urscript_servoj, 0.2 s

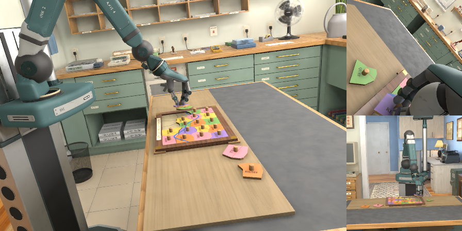R joints -29 23 129 -9 -4, 474 241 74, 2 -4 -100, 85 53 0, 4, tips 15 37 125, 24 56 126, 7 56 126. Torso joints 660. Camera 814 -698 377, -35 87 -34, 94 33 -12
servoj([-0.5006, 0.4084, 2.2517, -0.1634, -0.0782])
rq_move(244)
set_thumb([0.015, 0.037, 0.125])
set_index([0.024, 0.056, 0.126])
set_middle([0.007, 0.056, 0.126])
set_torso([0.660])

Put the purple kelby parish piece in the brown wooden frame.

servoj([-0.4828, 0.4530, 2.2478, -0.2059, -0.0953])
rq_move(255)
set_thumb([0.015, 0.042, 0.123])
set_index([0.023, 0.054, 0.125])
set_middle([0.006, 0.054, 0.126])
